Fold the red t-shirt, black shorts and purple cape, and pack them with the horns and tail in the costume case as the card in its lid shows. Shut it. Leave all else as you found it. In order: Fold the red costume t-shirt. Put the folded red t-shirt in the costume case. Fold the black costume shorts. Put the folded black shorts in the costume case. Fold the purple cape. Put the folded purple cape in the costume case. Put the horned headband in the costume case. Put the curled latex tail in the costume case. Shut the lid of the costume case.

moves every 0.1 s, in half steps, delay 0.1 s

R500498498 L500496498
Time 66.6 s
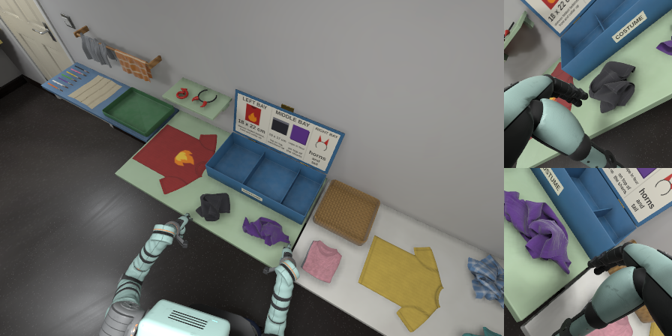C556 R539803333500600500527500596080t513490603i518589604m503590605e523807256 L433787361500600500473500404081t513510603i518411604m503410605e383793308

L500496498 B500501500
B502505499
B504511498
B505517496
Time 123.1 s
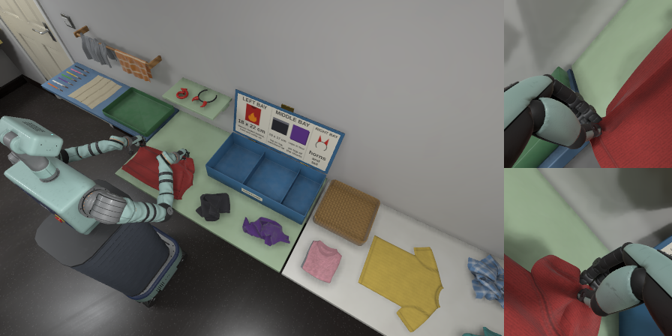C556 R407829487512598518550478584000t511539601i519547605m504547605e399801386 L339834516511598519449522416000t511465603i517457604m505455604e251796465

R482480471515500491500t506522488i497481491 L493492489513500493500
R480482466513500493500e497512462 L493492485513500491500
R479486464513500493500e495512458 L493492485513500491500
R477488460515500491500e489512455 L491494485515500491500
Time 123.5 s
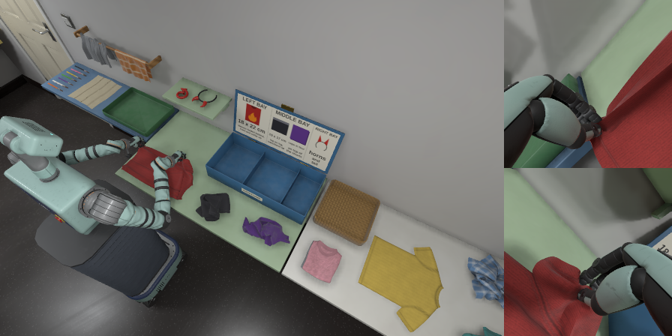C556 R403825482517594528549467581000t510540601i519547605m503547605e397804378 L337832514517595528451532419000t511465603i517457604m505455604e247798461

R475490458515500491500t506523487m501489494e487512453 L489494483517500491500
R477494462511500493500e489508459 L491494485515500493500
R484496471508500495500m502489495 L495494488511500493500
R489498483i497480490 L497496492
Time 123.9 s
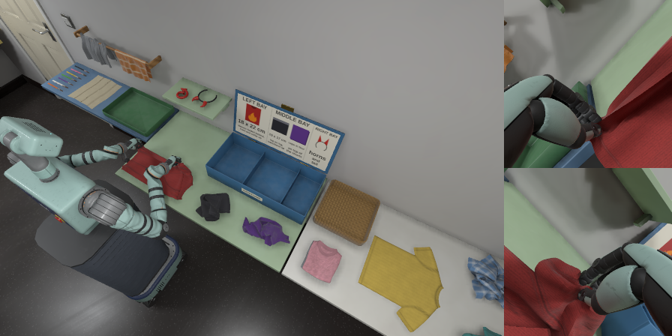C556 R398823473523590538546456577000t510540601i519547605m501546605e395807368 L336831511523590538453544423000t511465603i517457604m505455604e243800456

R496498494502500498500 L498498496502500498500
R500498498
hold
hold
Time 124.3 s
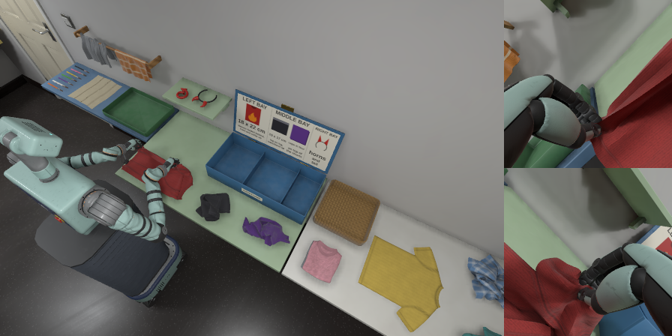C556 R397823472525588540546453576000t511540602i519547605m504547605e394807365 L335831510525588540454547425000t511465603i517457604m505455604e242800454

hold
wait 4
Lm499509496
hold
hold
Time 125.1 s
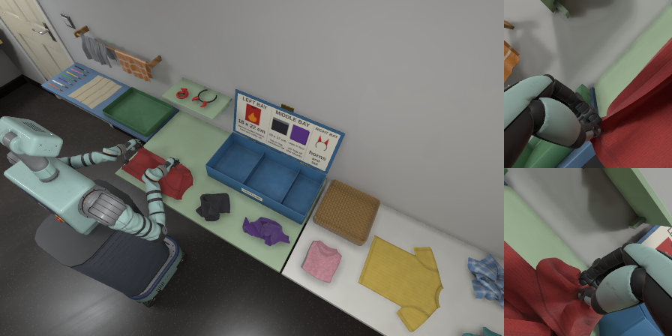C556 R397823472525588540546453576000t510540601i519547605m504547605e394807365 L335831510525588540454547424000t511465603i517457604m504455604e242800454

Lt506473485
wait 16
R495498492502500500500 L498498496502500500500
R491500485504500498500 L494500494504500498500
R488500479506500496500 L493502489506500496500
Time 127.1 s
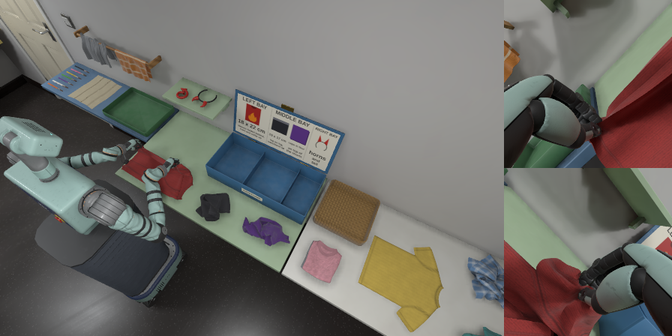C556 R396823471525588541546452575000t510540601i519547605m504547606e393808363 L335831510525588541454548425000t511465603i517457604m504455605e242801453

R484502475506500496500 L493502487506500496500
R484506475506500496500 L493504487506500496500
R484508477506500496500 L493506487508500497500
R486510477506500494500 L493506487506500494500
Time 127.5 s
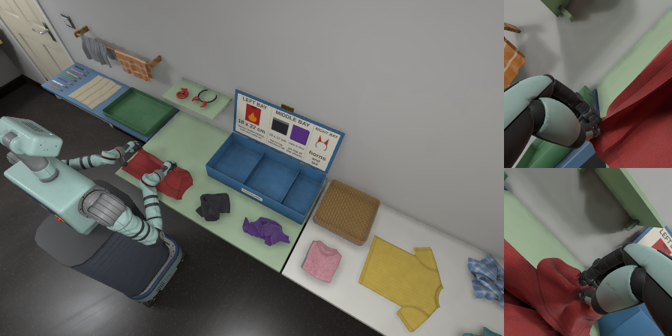C556 R393825466527585545544448573000t510540601i519547605m504547606e391808357 L334832508527585545456553427000t511465603i517457604m504455605e240802449

R488510477508500495500 L493506489506500494500
R486510477506500496500 L495504490506500496500
R488510479506500498500e498498480 L495506490506500496500
R490512479506500496500 L495506490506500496500
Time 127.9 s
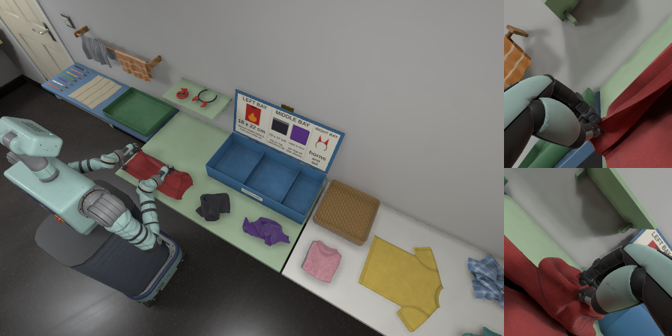C556 R391827462530582549543443570000t510540601i519547605m504547606e389809352 L333834506529582549457557430000t511465603i517457604m504455605e239803446

R489514481504500496500 L495506490506500496500
R489518481504500496500 L495508492
R489520481506500496500 L495508492504500498500
R489522483 L497508492506500496500e499502492
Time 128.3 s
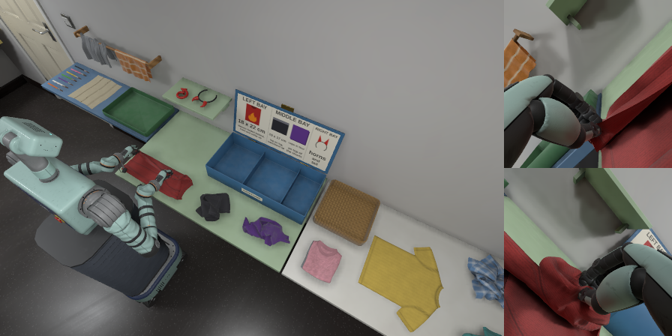C556 R388831458532579552541439568000t510540601i519547605m504547606e388808348 L332836504531580552459560432000t511464603i517457604m504455605e239803442

R491520485504500498500 L496508494
R493518487 L496508496504500498500
R495512492502500498500 L498504496
R498506496
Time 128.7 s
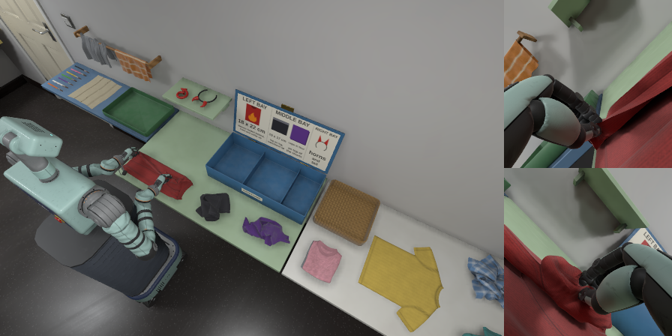C556 R386836455533577554540437566000t510541601i519547605m504547606e386808345 L331838503533577555460564434000t511464603i517457604m504455605e238804440

R500500498
hold
hold
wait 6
R502496502 L500498502
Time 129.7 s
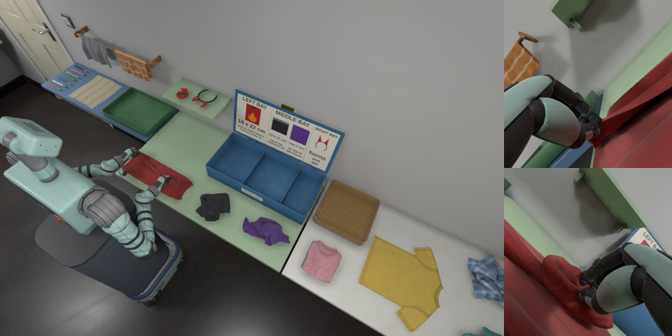C556 R386837454533577555540436566000t510541601i519547605m504547606e385808345 L331839503533577555460564434000t511464603i517457604m504455605e239804440

R506496506 L502498504
R507496511 L504496506
R509496515 L505494508500500498500
R511494515 L505496508
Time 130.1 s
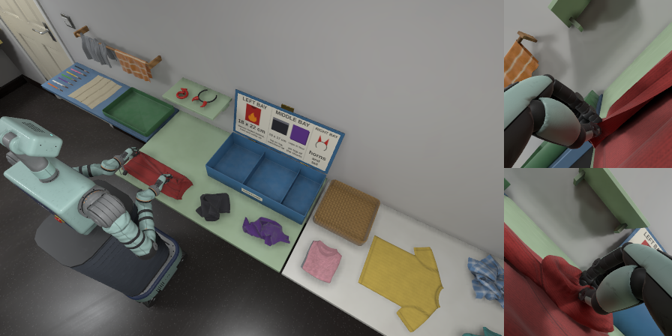C556 R387836456533577555540436566000t510541601i519547605m504547606e386808346 L331839504533577555460564434000t511464603i517457604m504455605e239804440

R511494515 L505496508
R509494517 L505496508
R509494515 L505496508
R511494515e515498515 L505494508
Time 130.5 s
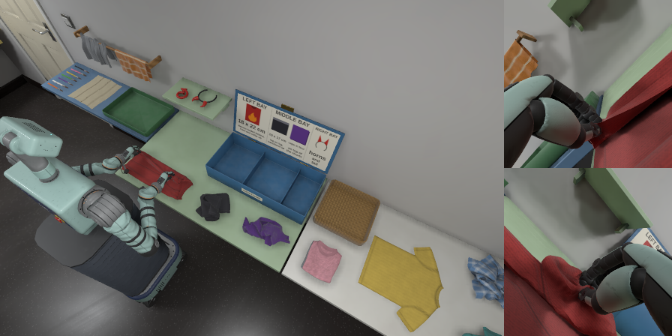C556 R390836460533577555540436566000t510541601i519547605m504547606e387809349 L333839506533577555461564434000t511464603i517457604m504455605e240804442

R511496515 L505494508
R507496511 L506496506
R505494508 L504496504
hold
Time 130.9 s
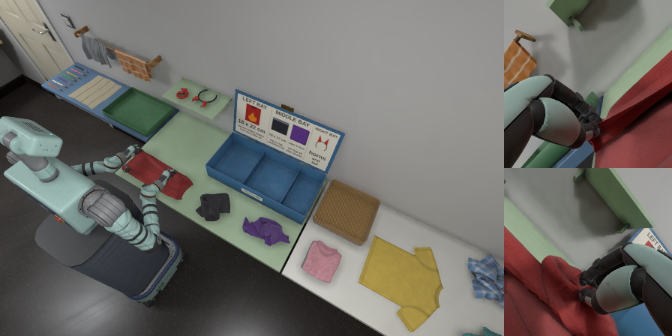C556 R392835463533577555540436566000t510541601i519547605m504547606e389808353 L334838508533577555460564434000t511464603i517457604m504455605e242804443

hold
R498498498
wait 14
Lt506474486i499517491
R498498496t505514494i498486494m500492496 L498498496t505481492i499511495m500506497
R496498494t504498500i498497498m500499498 Lt503497499i500499500m500498500
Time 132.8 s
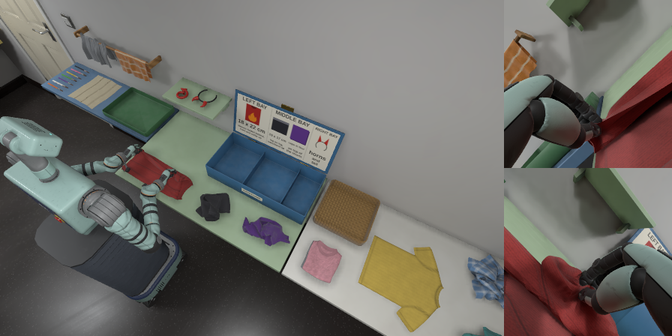C556 R392835464533577555540436566000t510541601i519547605m504547606e389809353 L334838509533577555460564434000t511465603i517457604m504455605e242804443

R496498494t503490503i498502500m500501499 L496496494t502505501i501494501m500497500
R496500494t503482503i498508500m500507499 L496496494t503512501i501488501m500491500
R496500494502498498500t503487503i499504501m500503500 L496498494t503508502i501493501m500496501
R496498494t501488501i499508500m500507500 L496498494t501509501i500492501m500493501
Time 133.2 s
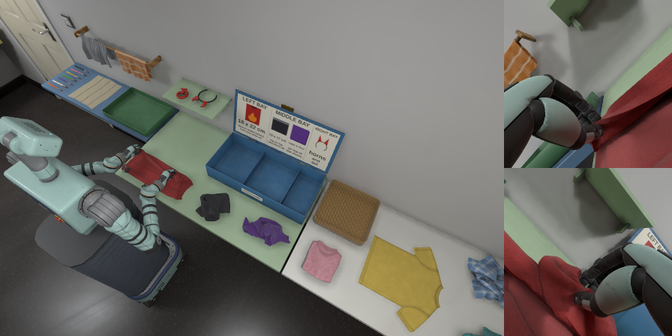C556 R391836463533577555540436566005t512532604i518549605m503550605e388809352 L333838508533577555460564434005t512469604i518452605m503451605e241804443

R496498494500500500500t500497500i500502500m500502500 L498496494t500503500i500498500m500498500
Rt500494500i500507500m500507500 L498496494t500507500i500493500m500493500
R498498496t500495500i500506500m500507500 Lt500507500i500494500m500493500
hold
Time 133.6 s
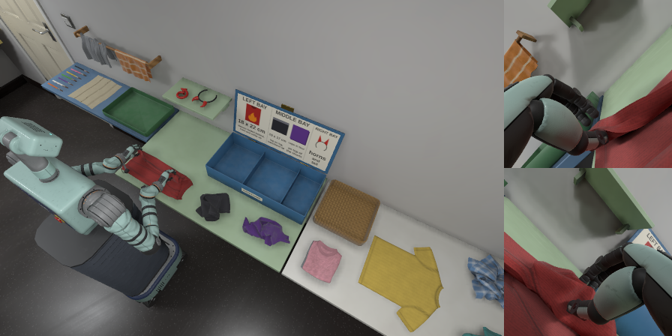C556 R391836462533576555539435566020t513522605i518556605m503555605e388808351 L333838507533577555461564434019t513477605i518445605m503445605e241804442

hold
hold
hold
hold
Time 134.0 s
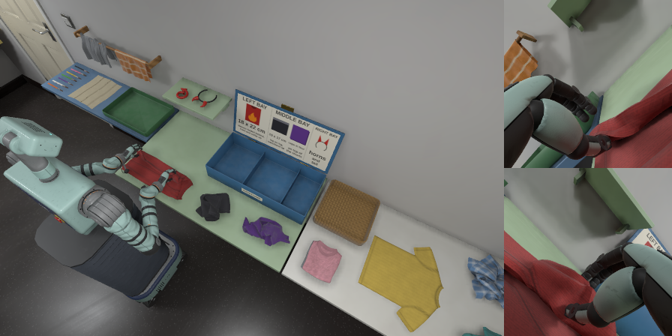C556 R390836462533576555539435566030t513518605i517561605m503561605e388808351 L333838507533577555461564434030t513482605i518439606m503439605e241804442

R496498494498500502500 L498496496500500502500
R493498489 L495496492498500502500i500499500
R491498483496500504500 L493498487494498504500
R488498479492500503500t500499500i500501500 L491496485494500506500m500499500
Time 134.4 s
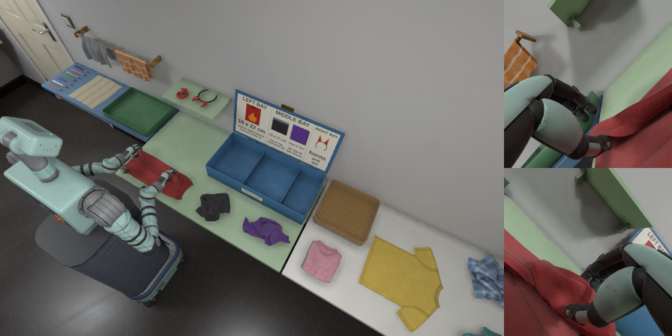C556 R390836461533577554540437566030t513518605i517561605m503561605e388808350 L332838506533577554460563434031t513482605i518439606m503439605e240804442

R486498477492500503500 L491496483494500506500
R486498477494500506500 L491498485492500503500t500501500
R488498477494500506500 L493498485492500503500
R488500477492500505500t500499500m500501500 L493496485494500506500i500499500
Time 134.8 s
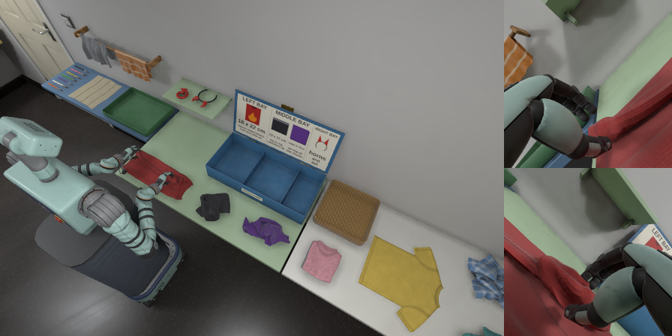C556 R387836456530581550542442570031t513517605i517562605m503561605e386808346 L330838503530581550458558430032t513483605i518438606m503438606e238803441

R488498479492500505500 L491498485494500506500
R488498479492500503500e499498488 L491498485492500505500
R489500481494500504500 L493498487494500504500
R493498487496500504500 L497496492496500502500e493496508
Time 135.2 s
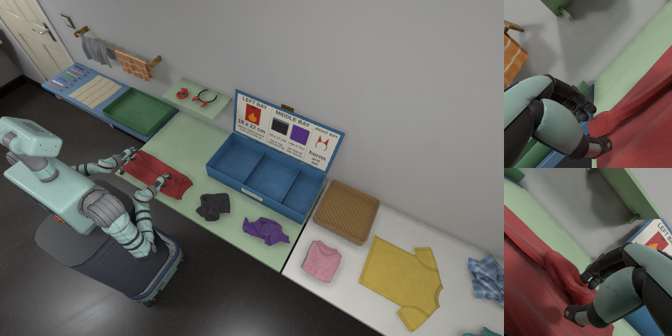C556 R384837451527585545544448573033t513517605i517562605m503562605e385808343 L328838499526585545456552427033t513483605i518438606m503438606e236803441

hold
hold
hold
hold
